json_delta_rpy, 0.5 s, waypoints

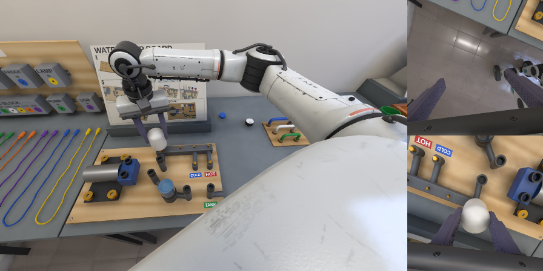R 502 -91 120, 0 0 -100, 29 96 0, 54. L 330 431 270, 0 0 -100, 0 -100 0, 128. Base. Head -34 49. Camera 135 -43 510, 54 -37 -76, -56 -83 0

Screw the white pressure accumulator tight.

{"right": {"position": {"x": -0.5, "y": -0.6, "z": 0.1}, "rotation": {"roll": -0.2, "pitch": -0.1, "yaw": -67.7}, "grip": 0.38}, "left": {"position": {"x": -0.2, "y": -0.2, "z": 0.2}}, "base": {"forward": -0.1, "left": 0.0, "turn_left": 0.0}}
